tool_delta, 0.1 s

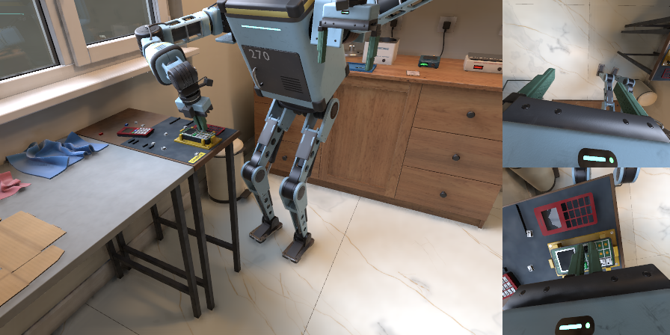R -184 474 1060, 15 95 29, 88 0 -47, 8. L 214 194 790, 0 100 0, -76 0 65, 110. Base. Camera 1288, -1 52 85, 100 3 0

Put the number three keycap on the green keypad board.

R499500504500500500499 L500500500 B500500500
